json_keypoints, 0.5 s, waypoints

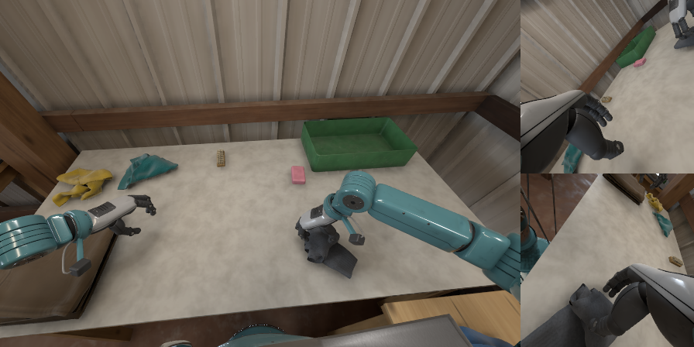R 351 -214 71, -15 -31 -94, 42 84 -34, 53, tips 15 13 125, 21 81 126, 4 81 126. L 435 264 143, 21 -15 -97, -79 56 -26, 41, tips 15 -19 125, 21 -74 125, 4 -74 125. Base. Head -8 48. Camera 124 -11 632, 66 -9 -74, -14 -99 0
{"right": {"points": [368.7, -177.1, 183.9, 335.2, -244.4, 83.6, 365.8, -183.0, 58.7], "thumb": [14.9, 12.8, 124.5], "index": [21.4, 80.8, 125.6], "middle": [4.1, 81.0, 125.6]}, "left": {"points": [409.8, 282.0, 258.6, 411.1, 281.3, 134.9, 458.8, 247.3, 150.4], "thumb": [15.0, -18.8, 124.7], "index": [21.3, -74.4, 125.2], "middle": [4.1, -74.2, 125.3]}, "base": [0.0, 0.0, 0.000], "head": [-0.140, 0.837]}

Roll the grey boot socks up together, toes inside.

{"right": {"points": [377.3, -165.5, 139.3, 338.1, -240.2, 46.4, 369.2, -181.1, 15.0], "thumb": [15.0, 12.6, 124.5], "index": [21.4, 81.1, 125.7], "middle": [4.1, 81.2, 125.6]}, "left": {"points": [409.8, 282.3, 258.6, 411.3, 281.5, 134.9, 458.7, 247.7, 150.3], "thumb": [14.9, -18.8, 124.7], "index": [21.5, -74.2, 125.3]}, "head": [-0.142, 0.837]}
